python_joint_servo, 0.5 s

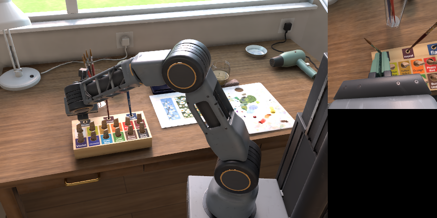R joints 16 24 100 -56 45 96, 534 -251 119, 18 -66 -73, -96 -27 1, 3. Torso joints 331. Base. Camera 256 614 794, 1 -79 -61, -100 -3 3
arm.servo_j([0.280, 0.419, 1.754, -0.979, 0.788, 1.674])
arm.gripper.move(0.003)
torso.move(0.331)
base.move(0.000, 0.000, 0.000)

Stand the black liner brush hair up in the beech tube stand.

arm.servo_j([0.279, 0.430, 1.762, -0.993, 0.778, 1.695])
arm.gripper.move(0.000)
